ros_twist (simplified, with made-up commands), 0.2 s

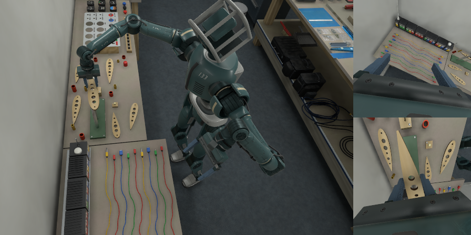R 592 -291 264, 2 10 -99, -99 16 0, 42. L 361 439 508, 67 0 -74, 0 -100 0, 110. Base. Camera 670 735 1357, -32 -49 -81, -90 42 11

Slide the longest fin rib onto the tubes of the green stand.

right_twist: {linear: {x: 0.020, y: 0.008, z: -0.010}, angular: {x: -0.01, y: 0.01, z: -0.34}}
right_gripper: {position: 0.029}
left_twist: {linear: {x: 0.000, y: 0.000, z: 0.000}, angular: {x: 0.00, y: 0.00, z: 0.00}}
left_gripper: {position: 0.110}
cmd_vel: {linear: {x: 0.000, y: 0.000}, angular: {z: 0.00}}
